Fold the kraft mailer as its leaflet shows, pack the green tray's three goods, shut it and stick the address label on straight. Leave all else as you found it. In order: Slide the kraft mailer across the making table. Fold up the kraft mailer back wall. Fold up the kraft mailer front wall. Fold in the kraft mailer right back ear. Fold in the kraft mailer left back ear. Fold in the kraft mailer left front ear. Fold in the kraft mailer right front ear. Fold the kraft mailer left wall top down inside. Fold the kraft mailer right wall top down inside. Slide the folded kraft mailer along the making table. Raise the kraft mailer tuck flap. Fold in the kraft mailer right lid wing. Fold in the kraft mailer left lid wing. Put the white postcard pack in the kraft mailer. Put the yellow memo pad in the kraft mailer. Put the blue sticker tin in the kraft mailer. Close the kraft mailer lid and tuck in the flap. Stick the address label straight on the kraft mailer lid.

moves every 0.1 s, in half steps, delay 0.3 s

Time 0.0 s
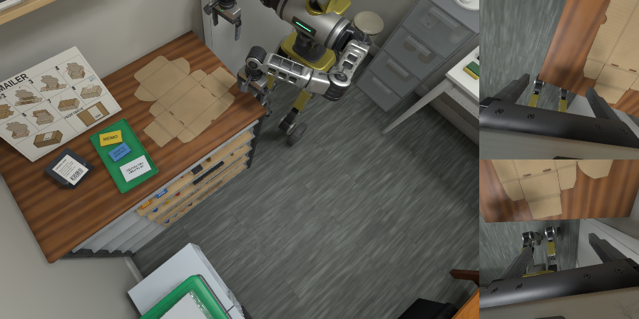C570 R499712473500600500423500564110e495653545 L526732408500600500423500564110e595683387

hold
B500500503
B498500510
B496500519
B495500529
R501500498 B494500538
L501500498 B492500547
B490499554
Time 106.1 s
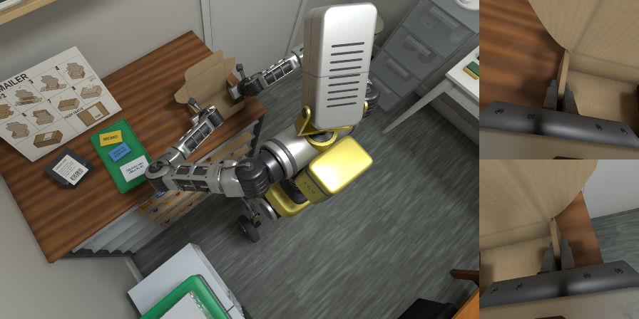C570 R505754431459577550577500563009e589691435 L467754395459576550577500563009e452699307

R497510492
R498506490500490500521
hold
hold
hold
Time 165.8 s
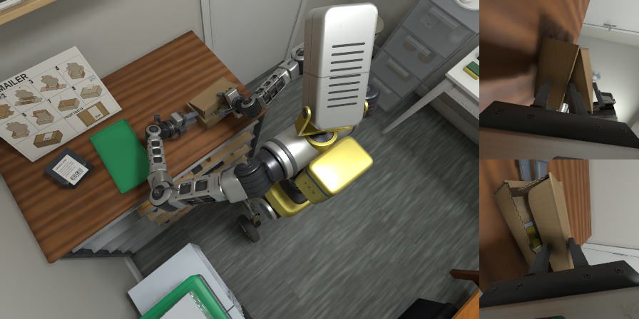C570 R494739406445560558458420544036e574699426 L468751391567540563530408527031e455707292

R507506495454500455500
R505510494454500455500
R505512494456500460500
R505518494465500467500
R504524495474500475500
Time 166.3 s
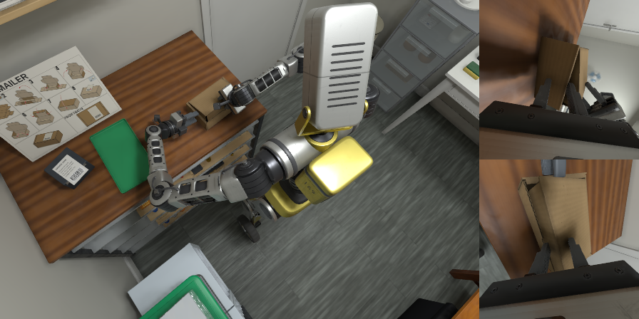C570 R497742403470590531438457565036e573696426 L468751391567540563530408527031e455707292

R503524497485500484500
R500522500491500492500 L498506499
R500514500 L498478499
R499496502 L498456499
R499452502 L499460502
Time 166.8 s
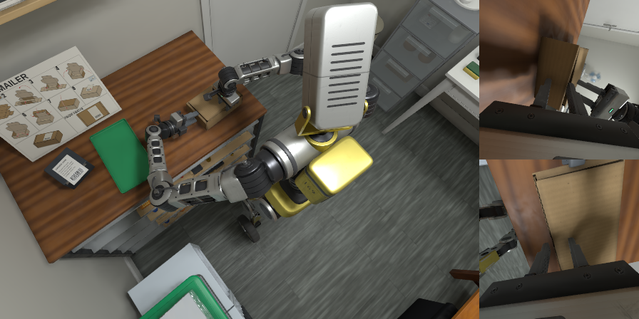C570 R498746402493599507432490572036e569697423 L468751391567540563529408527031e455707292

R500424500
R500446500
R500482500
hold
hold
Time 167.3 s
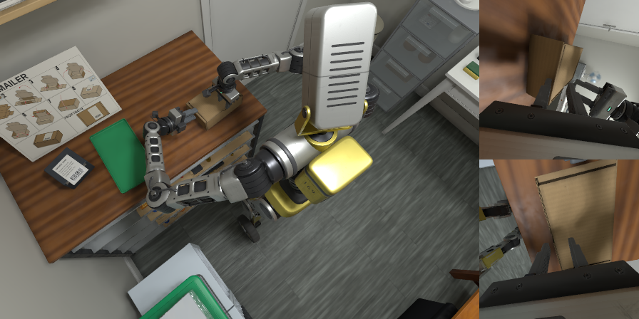C570 R498739402494600506431491572036e569694424 L468744391566542563530409529030e454704290

R515494529495500506500 L457498508502476501497
R531486556489498517464 L412496514503452503500
R538484567482496527500 L393494514503444503500
R538484567476494535500 L392492513506446502500
R535484567473494538500 L391492507510446501500
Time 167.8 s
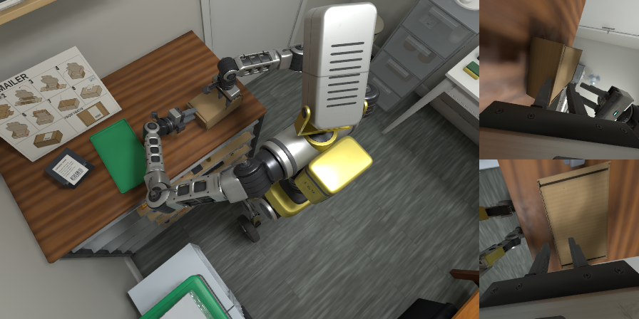C570 R499736404492600504431491572036e571693426 L464744392561542567529409530028e454704289

R535484564476496537500 L392494503514446499500
R530488552480496530500e587514509 L393492496518448497500e518530482
R521490537486496522500 L396490490520450498500e527546486
R509494521492498512500 L403494481518450500500e530546486
L417494477514450502500
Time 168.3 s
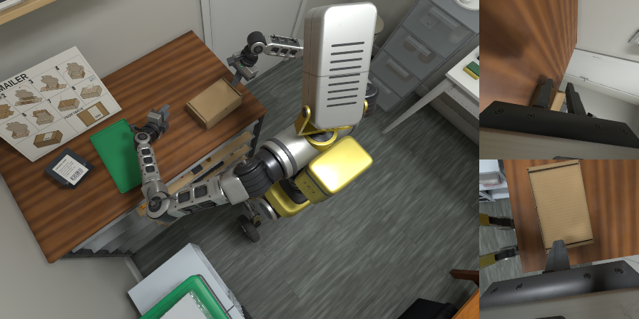C570 R509731422462591483432485572000e600699435 L435742395520536591512407534027e455703282

R500502500 L443496478505448507500
L466496479495446509500
L479496466492442512500e475440476
L479494445493440515500e490464478
L482498429494444513500
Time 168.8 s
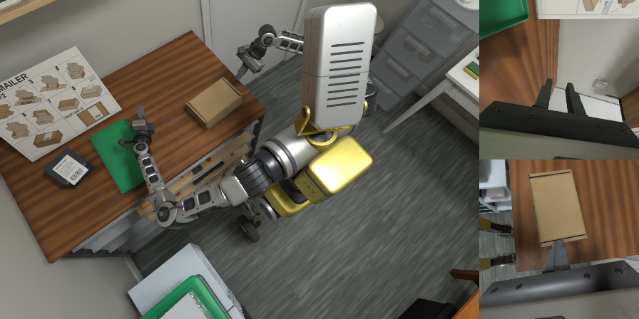C570 R512730427453585477432483572000e608700435 L412740390475524594500403524027e461711277

L481492421498450514500
L473490411502464513500
L464490404507480511500
L457490403511490509500
L454492403512494505500
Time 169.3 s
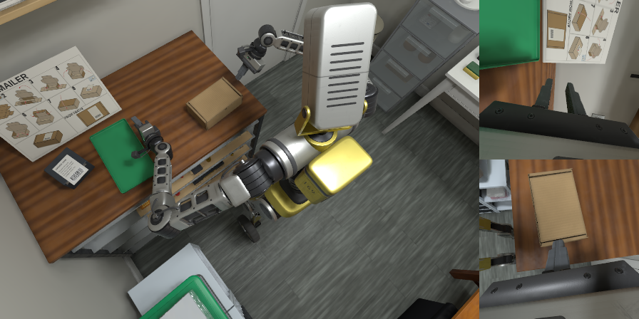C570 R512730427453585477432483572000e608700435 L406739372427521566498404528027e459700269

L451496406514496502500
L449498406516498500500
L446500406514500499500
L444502408515500497500
L443512412515500495500
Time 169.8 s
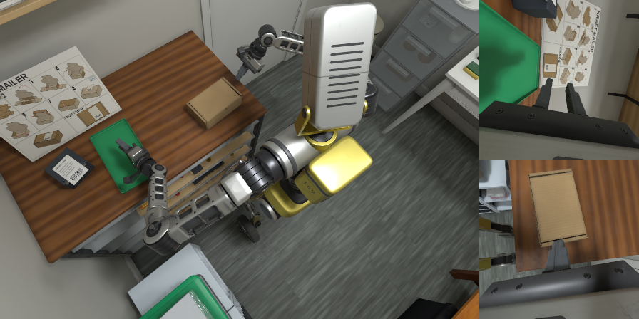C570 R512730427453585477432483572000e608700435 L395737348422511561501402519027e460689260

L441522415512502495500
L438532421510504495500
L440540428506504492500
L461530456
L486512485
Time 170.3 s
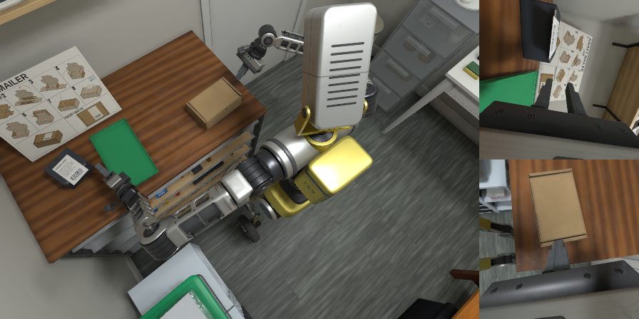C570 R512730427453585477432483572000e608700435 L380739324423506563498400507027e460683258

L498502499501500498500
hold
L500500500500500500500
hold
hold
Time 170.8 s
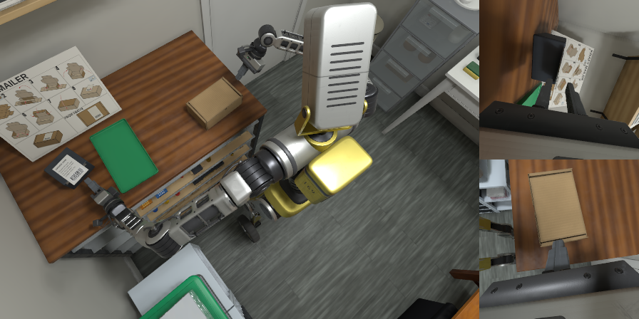C570 R512730427453585477432483572000e608700435 L371745314424506565495400503027e461691259

hold
R501500498
hold
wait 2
L482504506
L462506510
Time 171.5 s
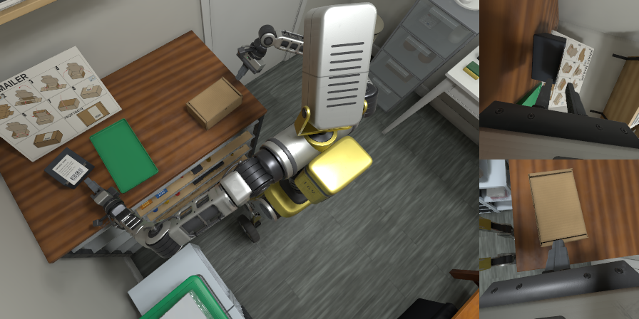C570 R512730427453585477432483572000e608700435 L371745314424506565495400503027e461691259

L454506516
L459504520
L469500518
L478500513
L488500505
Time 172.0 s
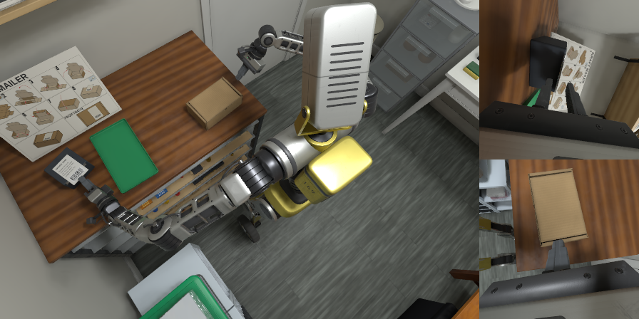C570 R512730427453585477432483572000e608700435 L363746317424506565495400503027e460699266

hold
L500500500
L500500500500500500473
L500500500
hold
hold
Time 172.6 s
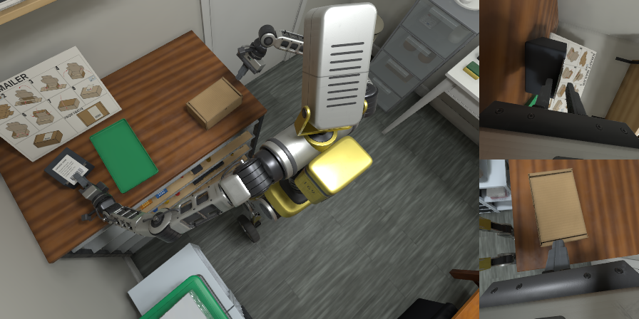C570 R512730427453585477432483572000e608700435 L360746319424506565495400504027e459701269

L500500500
L504490498
L511474496
L530448499
L549432510
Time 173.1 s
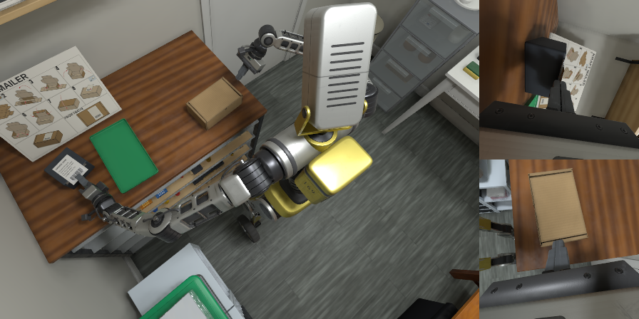C570 R512730427453585477432483572000e608700435 L360746319424506565495400503000e459701269

L571450531500502500500
L583480550500504500500
L588496557500504500500
L590498558500506500500
L590498558500506500500
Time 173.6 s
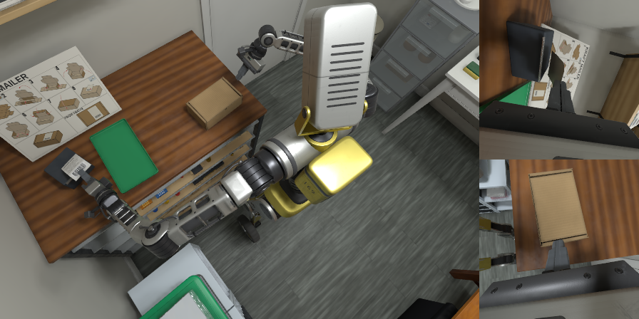C570 R512730427453585477432483572000e608700435 L370734322424506565495400504000e460684258

L587498558500506500500
L587500558500506500500
L588500560500506500500
L590500558498506499500
L588498560500508500500
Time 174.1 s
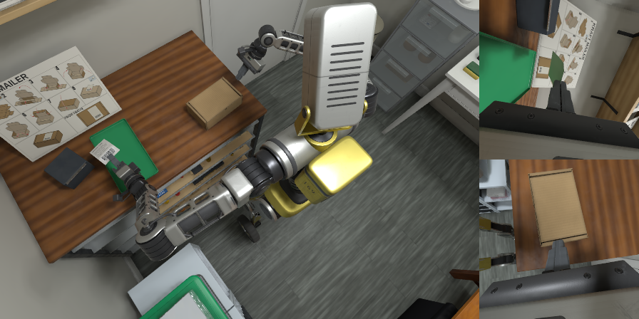C570 R512730427453585477432483572000e608700435 L397733339428507569494400504000e459676258

L588498560500508500500
L587500558500506500500e502544507
L587498558500506500500e504552511
L588498560500506500500
L590502558498506499500
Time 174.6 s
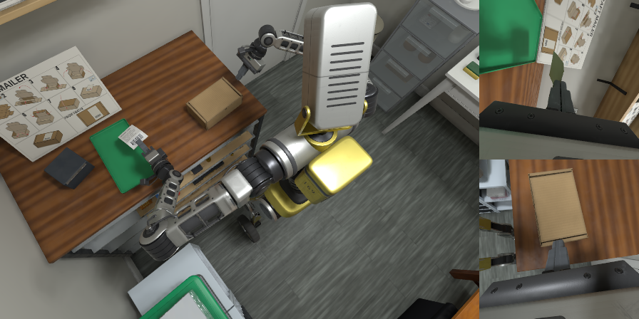C570 R512730427453585477432483572000e608700435 L419733353431508572494400505000e460683258

L588502560498508499500
L588504560500508500500
L587504558500506500500
L587504558500506500500
L587502558500506500500
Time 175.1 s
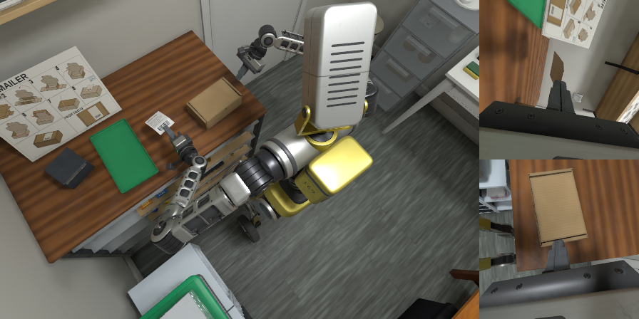C570 R512730427453585477432483572000e608700435 L443733369435509576493400506000e463701262

L588504560498506499500e532572561
L588506560498506499500e535566567
L587506561500506500500e542562568
L586506560500506500500e547558569
L586508560e554552572
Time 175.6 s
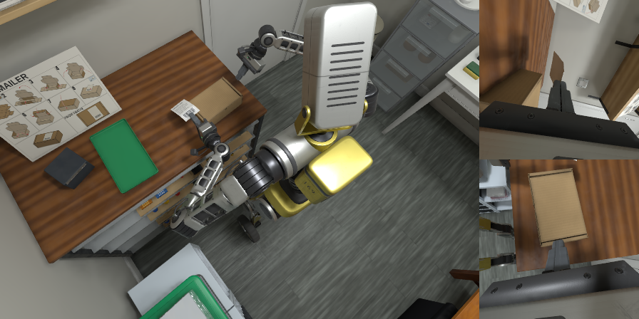C570 R512730427453585477432483572000e608700435 L467734385439509579494400507000e471723276

L583508560
L568508550
L548506536500502500500
L524504518
hold
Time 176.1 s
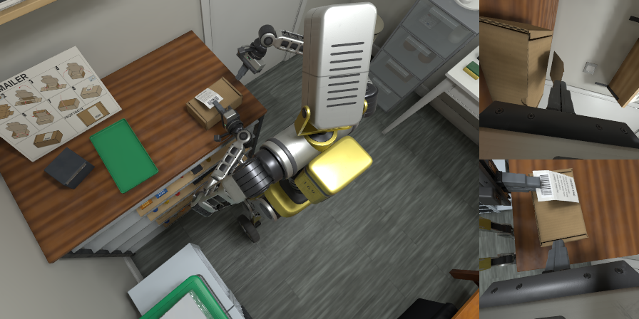C570 R512730427453585477432483572000e608700435 L490736402442510581494400507000e485738295

L500500500
hold
R493502499498500499500 L500502500
R453504497495500496500 L502512501
R411508493491500492500 L505522504
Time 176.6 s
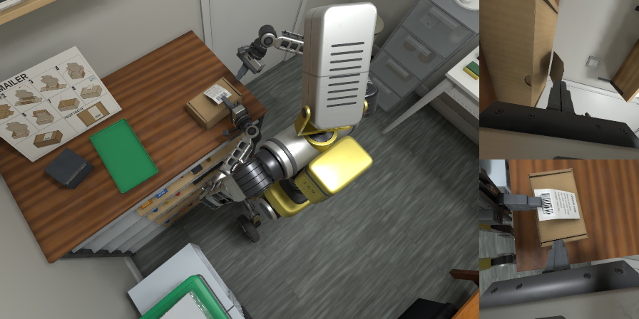C570 R512730427453585477432483572000e608700435 L497737406443510581494400507000e491741301

R391514489488500490500 L503522503
R393524487489500488500 L502518501
R410548479491500489500 L501516498
R433566474491500492500 L501516498
R462562483 L501510498
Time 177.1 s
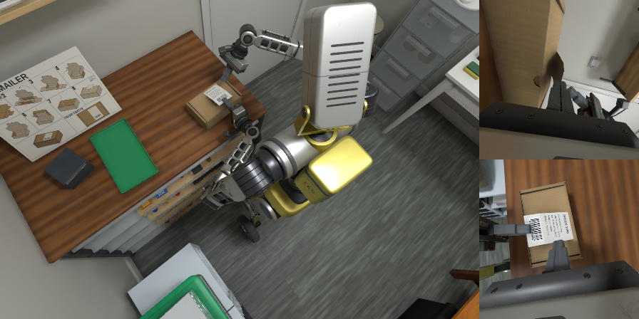C570 R494733425459586470431493572000e590699433 L498740407443510581494400507000e492742301

R487544494 L501504498500500500510
R499522502500502500500 L501498498500500500509
hold
L500496500
L501496498
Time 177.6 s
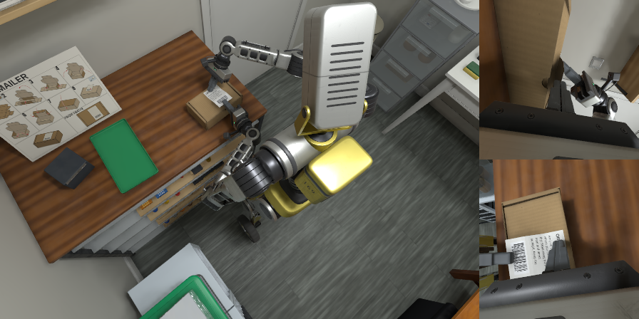C570 R481746421463586465431500572000e572701423 L498743407443510581494400507009e492742300

L511494483
L523494467e504502483
L529496459e505502478
L527500462498498499500
L516518475495498493500
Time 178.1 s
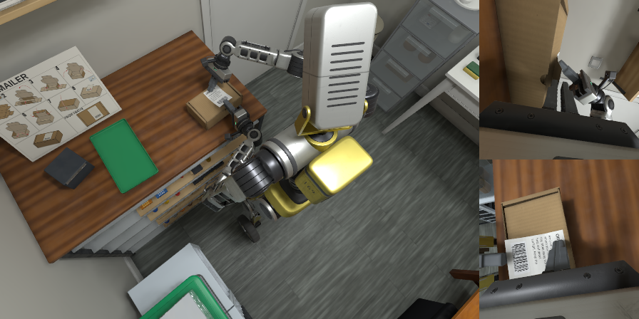C570 R481746421463586465431501573000e571701423 L500742404443510582494400507008e492742299

L503536490491500489492
L496548499486500488500
L493546502486500488500
L491530508489500488500
R503506500 L487516512491500492500
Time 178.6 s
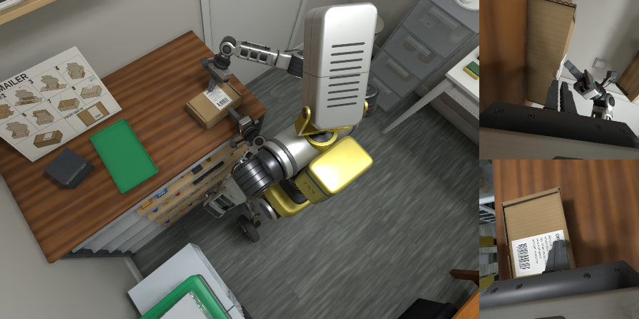C570 R481746421463586465431500573000e571701423 L504746397443517581488401512000e494743294

R512508492 L491506511
R523508480
R529508472
R530508468 L499498502
R530508468e532510512
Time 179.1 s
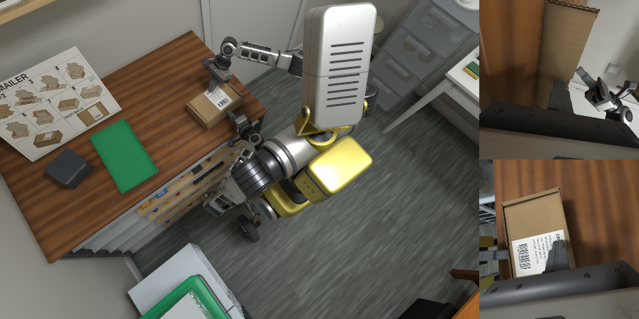C570 R483746420463586466432500573000e574703424 L502752399445527579482404520000e494743295

R530508468
R531508466
R530508468
R529506467
R529506469
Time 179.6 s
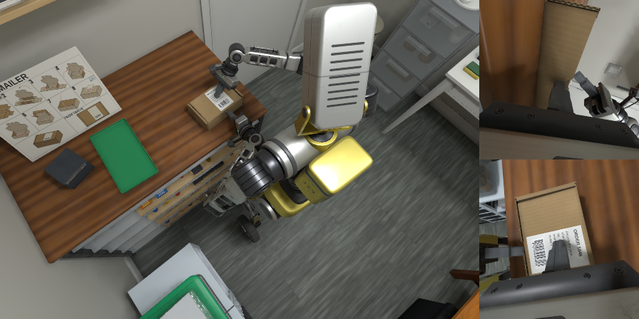C570 R490746413462586466432499573000e581705427 L502752399445527579482404520000e494743294

R529506469
R528498474
R524466487
R519428508500500500540 L500496497
R526414528500500500540 L508480475
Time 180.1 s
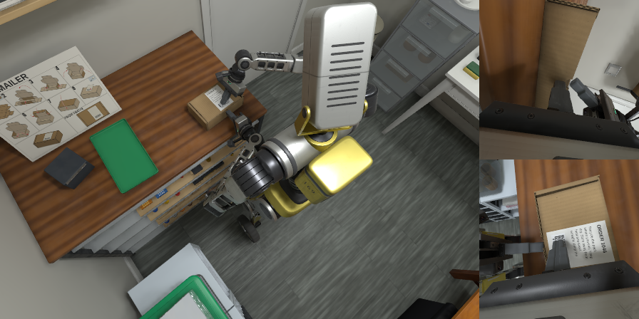C570 R497746405463586465432500573000e588708428 L502752399444527579482404520000e494743295

R540422539500498500540 L513458454500500500540e492494472
R550430546500498500521 L502440452500500500540e481490473
R549440547 L481428460500500500540
R529464530 L472424465500500500526
R509488511 L473428467
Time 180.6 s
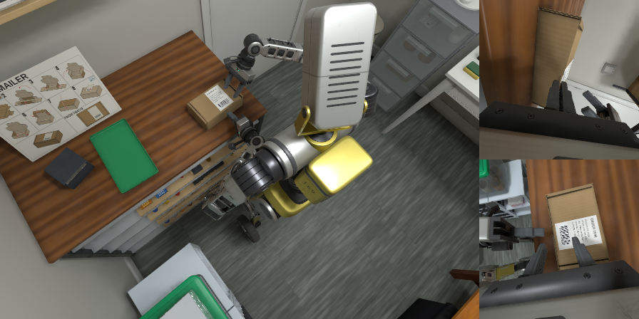C570 R506728410464586466431500573060e594702433 L503746393445527579482404520019e493742291

L484456479
hold
L499500502
L499500502
hold
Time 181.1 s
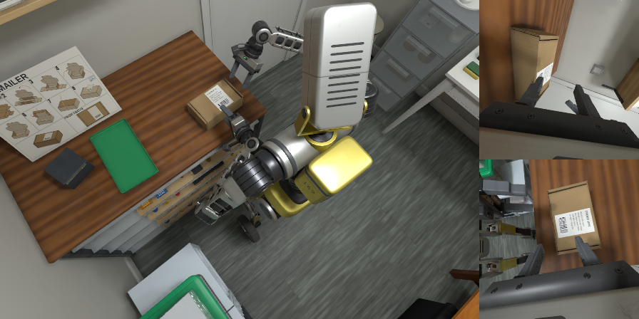C570 R511722415464586465431500572060e599698435 L498730385445527579482404520060e487738287

hold
hold
hold
hold
hold
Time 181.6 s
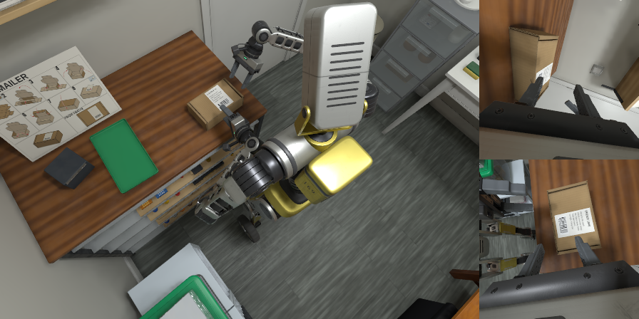C570 R511722415464587465431500572060e599698435 L498730385445527579482404520060e487738287

hold
hold
hold
hold
hold
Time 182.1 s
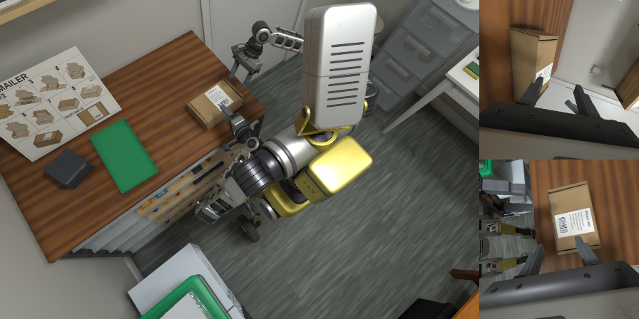C570 R511722415464587465431500572060e599698435 L498730385445527579482404520060e487739287

done
